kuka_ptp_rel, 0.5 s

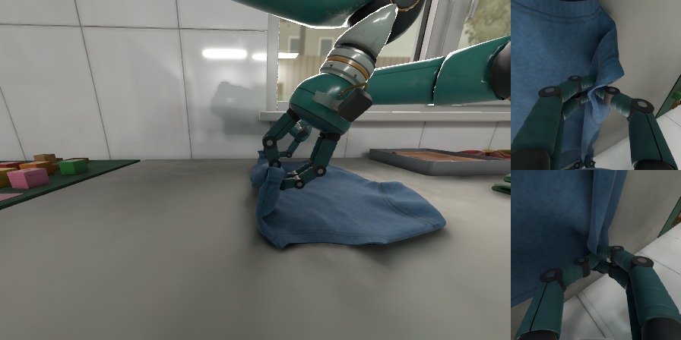R joints 101 45 -56 59 105 -62 -68, 705 -47 818, 18 65 -74, -15 76 63, 0, tips 0 -4 141, 12 8 145, -12 6 144. L joints 136 18 -94 84 103 -102 2, 436 -39 830, 6 47 -88, -3 88 47, 0, tips 0 6 142, 12 -8 145, -12 -9 145. Torso joints 339. Base. Head 0 15. Camera 183 0 908, 97 0 -26, 0 -100 0

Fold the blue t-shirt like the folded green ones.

R: PTP_REL {A1 -0.30, A2 -0.19, A3 0.09, A4 -0.27, A5 0.13, A6 0.15, A7 -0.28}
L: PTP_REL {A1 0.42, A2 -0.54, A3 -1.15, A4 -0.36, A5 0.43, A6 0.90, A7 -0.03}
